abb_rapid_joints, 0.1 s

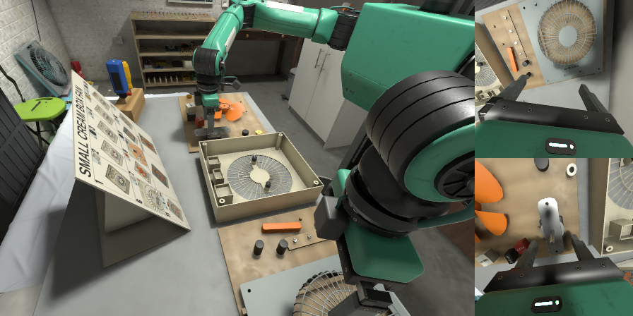R joints 95 40 -106 92 -87 77 -119, 636 -225 875, 0 0 -100, 19 98 0, 70. L joints 94 46 -84 78 90 -99 -3, 687 350 1016, 0 1 -100, 57 82 1, 110. Torso joints 587. Base. Camera 874 393 1302, -39 -64 -66, -89 45 8
T_ROB_R: MoveAbsJ [94.7,40.0,-105.8,91.6,-86.7,76.9,-118.5], vmax, fine, tool0;
T_ROB_R: g_MoveTo 70.3;
T_ROB_L: MoveAbsJ [93.8,46.1,-83.9,77.9,90.1,-99.3,-2.8], vmax, fine, tool0;
T_ROB_L: g_MoveTo 110.0;
Set_torso [586.7];
Set_base [0.0,0.0,0.0];

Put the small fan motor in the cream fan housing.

T_ROB_R: MoveAbsJ [93.3,39.8,-106.2,91.4,-87.7,75.7,-118.3], vmax, fine, tool0;
Set_base [0.1,0.1,0.0];
